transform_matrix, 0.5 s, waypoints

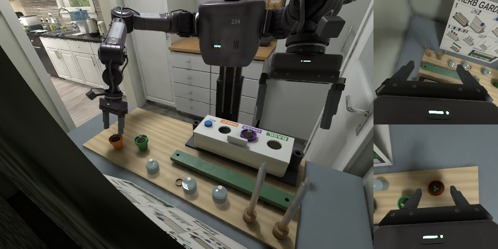R 612 -359 110, 35 -7 -93, -19 -98 0, 74. L 697 229 327, 45 1 -89, 1 -100 0, 110. Base. Camera 1050 148 549, -74 -31 -60, -34 94 -6
right matrix: 0.918 -0.188 0.349 0.612 -0.175 -0.982 -0.068 -0.359 0.356 0.002 -0.935 0.110; gripper: 0.074
left matrix: 0.892 0.009 0.452 0.697 0.007 -1.000 0.006 0.229 0.452 -0.002 -0.892 0.327; gripper: 0.110
base: 0.000 0.000 0.000

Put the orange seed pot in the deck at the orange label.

right matrix: 0.917 -0.197 0.347 0.615 -0.184 -0.980 -0.071 -0.359 0.354 0.001 -0.935 0.069
left matrix: 0.892 0.009 0.451 0.697 0.008 -1.000 0.005 0.229 0.451 -0.001 -0.892 0.326
